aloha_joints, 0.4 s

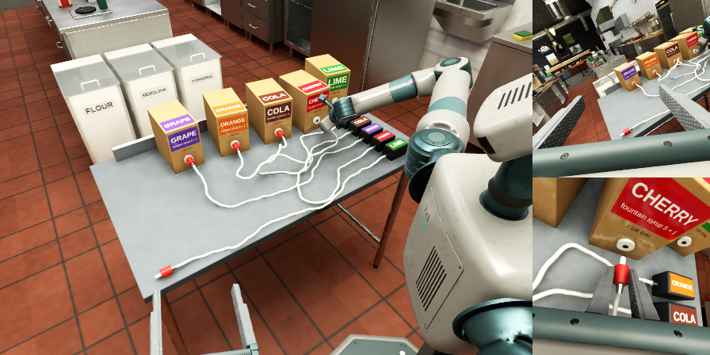R joints 83 117 -108 117 -147 66 67, 255 -836 61, 15 -68 -72, -74 -56 38, 24. L joints 29 22 3 127 -91 75 -36, 547 103 312, 34 -94 -7, -91 -31 -28, 128. Torso joints 710. Base. Camera 391 415 881, 7 -74 -67, -100 -8 -2
[0.503, 0.385, 0.047, 2.225, -1.590, 1.308, -0.631, 1.00, 1.454, 2.035, -1.892, 2.042, -2.571, 1.158, 1.164, 0.19, 0.710, 0.000, 0.000, 0.000]

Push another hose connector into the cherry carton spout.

[0.502, 0.385, 0.047, 2.225, -1.590, 1.307, -0.631, 1.00, 1.452, 2.022, -1.899, 2.006, -2.569, 1.135, 1.157, 0.00, 0.710, 0.000, 0.000, 0.000]
